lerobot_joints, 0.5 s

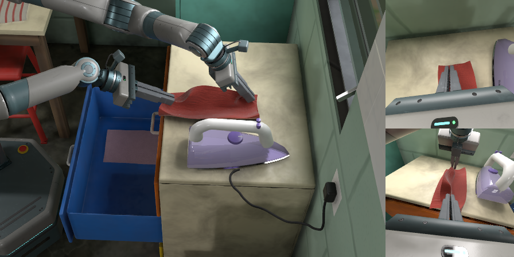R joints 86 -18 -97 65 -141 37 59, 683 432 1052, 54 69 -48, 79 -62 0, 3. L joints 72 38 -38 53 27 -89 45, 832 612 1052, 36 41 -84, 75 -66 0, 4. Torso joints 741. Camera 1484 -237 2200, -46 44 -78, 68 73 1
{"right_j1.pos": 85.7, "right_j2.pos": -17.9, "right_j3.pos": -96.9, "right_j4.pos": 65.0, "right_j5.pos": -141.1, "right_j6.pos": 36.9, "right_j7.pos": 59.3, "right_grip.pos": 2, "left_j1.pos": 72.0, "left_j2.pos": 37.6, "left_j3.pos": -37.7, "left_j4.pos": 53.1, "left_j5.pos": 26.8, "left_j6.pos": -88.5, "left_j7.pos": 45.4, "left_grip.pos": 3, "t1.pos": 740.6}

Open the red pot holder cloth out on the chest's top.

{"right_j1.pos": 93.4, "right_j2.pos": -16.1, "right_j3.pos": -94.6, "right_j4.pos": 64.9, "right_j5.pos": -129.2, "right_j6.pos": 37.3, "right_j7.pos": 52.5, "right_grip.pos": 5, "left_j1.pos": 81.4, "left_j2.pos": 33.2, "left_j3.pos": -39.3, "left_j4.pos": 45.1, "left_j5.pos": 23.4, "left_j6.pos": -89.5, "left_j7.pos": 43.1, "left_grip.pos": 4, "t1.pos": 742.3}
